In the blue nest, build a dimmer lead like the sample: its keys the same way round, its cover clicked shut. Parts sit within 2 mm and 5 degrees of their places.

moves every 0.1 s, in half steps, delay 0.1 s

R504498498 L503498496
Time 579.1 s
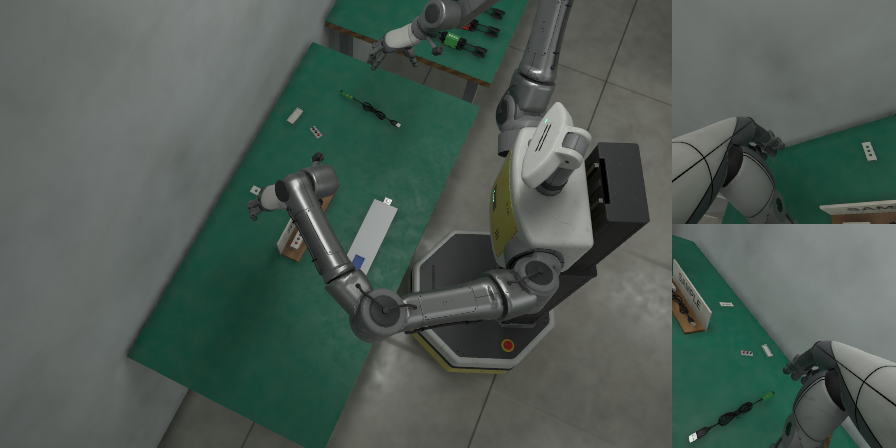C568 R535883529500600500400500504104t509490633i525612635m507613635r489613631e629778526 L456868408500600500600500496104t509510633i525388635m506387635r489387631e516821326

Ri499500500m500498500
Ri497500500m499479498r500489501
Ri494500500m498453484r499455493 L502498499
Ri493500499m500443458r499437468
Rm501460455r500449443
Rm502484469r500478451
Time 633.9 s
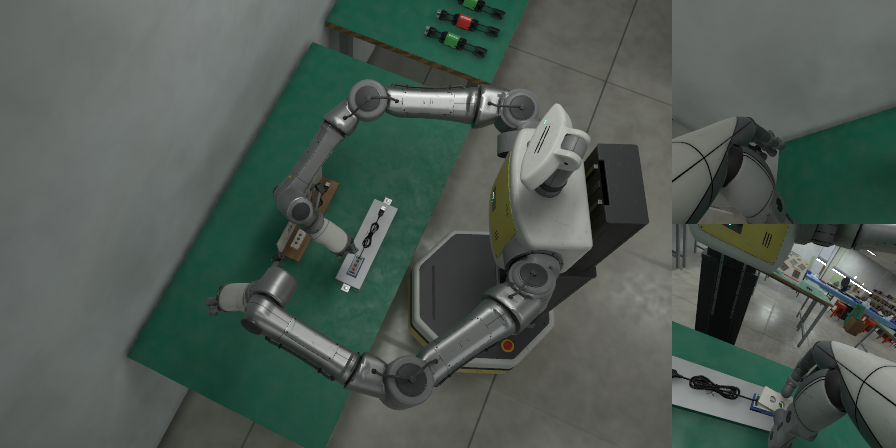C568 R499916397513599508581494442008t517534623i518567624m507549568r489547560e515847475 L435868345500600500600500496104t509510633i525388635m506387635r489387631e530828293

R539560471503482496500
R525560483502492499500
R516556492500496500500
R510540497t501511496
R506524499t501511496
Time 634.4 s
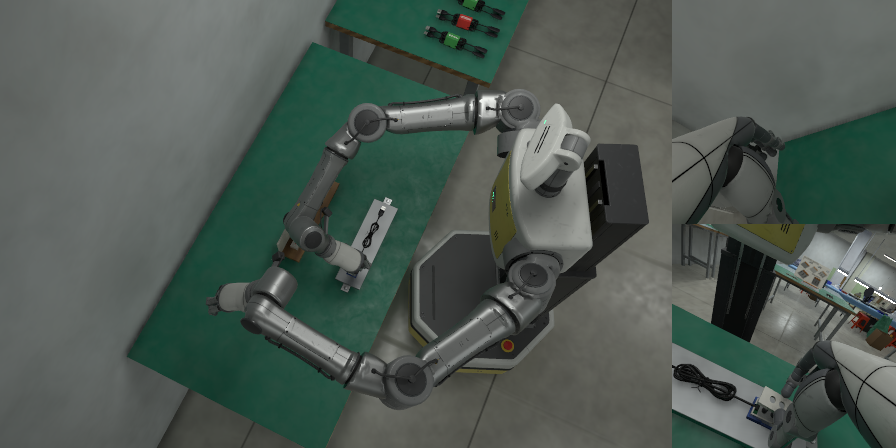C568 R506931391514598511588494452008t517534623i518567624m507549568r489547560e515856464 L435868346500600500600500496104t509510633i525388635m506387635r489387631e530828293

R503510501t501511496
Rt501511496
Rt501511496
Rt501511497
R503498501t501511497
Rt501511496
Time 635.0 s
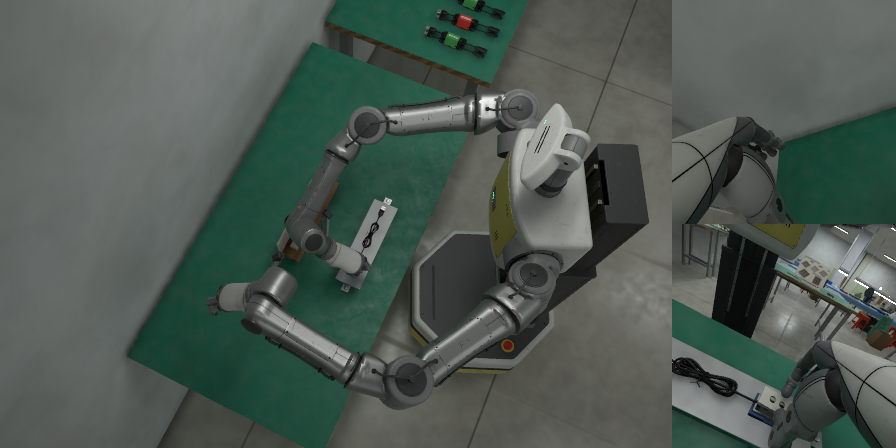C568 R506933391513598511588494452008t517534623i518567624m507549568r489547560e515858464 L435868345500600500600500496104t509510633i525388635m506387635r489387631e530828293

R504500503496500505500t501511496
R504504507487498509500t501511496
R504506507485496510500t501511496
R503506505t501511496
R502506504496500502500t501511496
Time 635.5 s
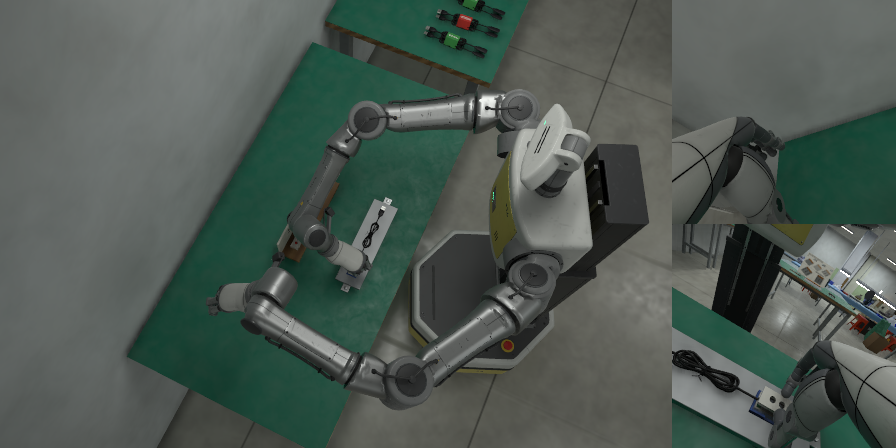C568 R506935391508600504589495454008t517534623i518567624m507549568r489547560e515859468 L435868346500600500600500496104t509510633i525388635m506387635r489387631e530828293

R503504501t501511496
R503502501t501511496
Rt501511496
Rt501511496
Rt501511496
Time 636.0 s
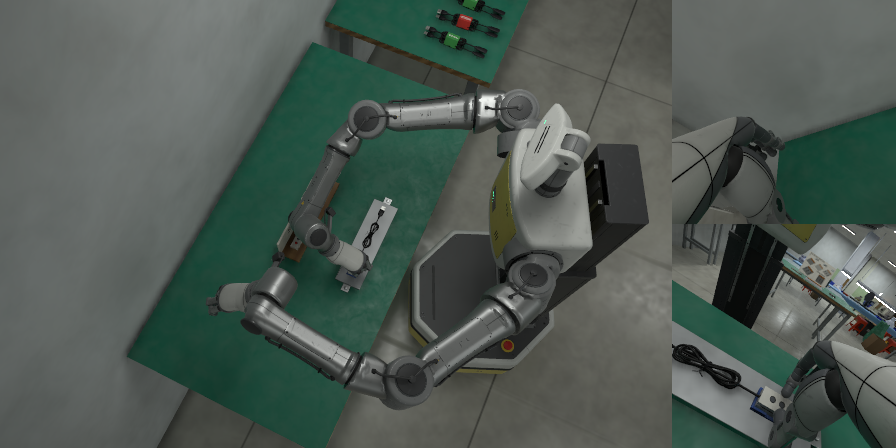C568 R506936391508600503589495454008t517534623i518567624m507549568r489547560e515859469 L435868345500600500600500496104t509510633i525388635m506387635r489387631e530828293

Rt501511496
Rt501511496
Rt501511496
R502498504t501511496
Rt500511496
Rt500511496
Rt500511496
Rt500511496
R503500501t500511496
R503506501t500511496
R502512504t500511496
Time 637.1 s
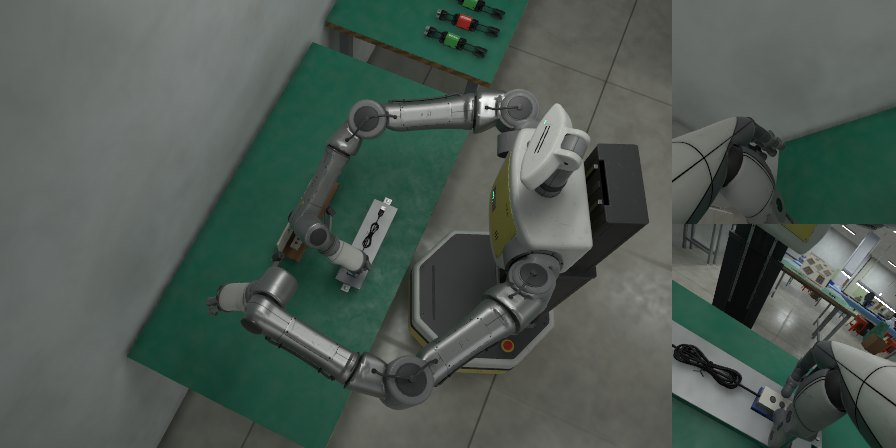C568 R506936391508600503589495454008t517534622i518567624m507549568r489547560e515860468 L435868346500600500600500496104t509510633i525388635m506387635r489387631e530828293

R502516504t500511496
R502520504t500511497
R502522504t501511497
R502524504
hold
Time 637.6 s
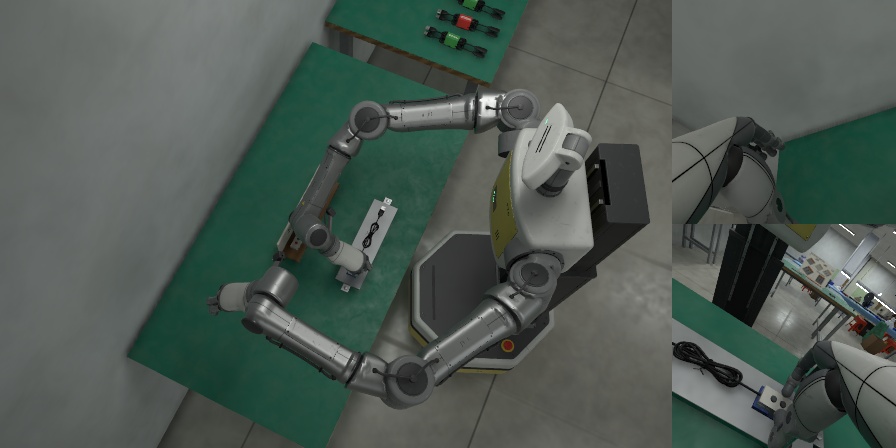C568 R506937391508600503588494454009t517533621i518567623m507549568r489547560e516861468 L435868346500600500600500496104t509510633i525388635m506387635r489387631e530828293

hold
R500514504
R500506504
R502500504
R502496504
R502496504
R502496504
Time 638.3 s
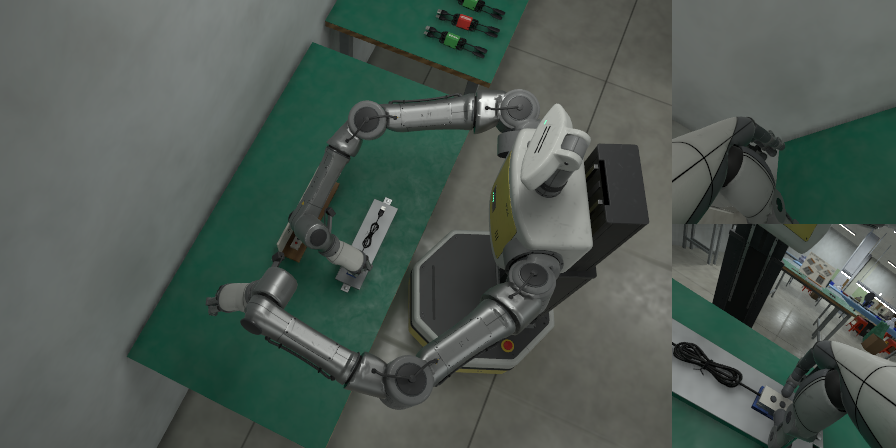C568 R506937391508600503589495454008t517534622i518567624m507549568r489547560e515860468 L435869345500600500600500496104t509510633i525388635m506387635r489387631e530828293

hold
hold
R501500502
hold
hold
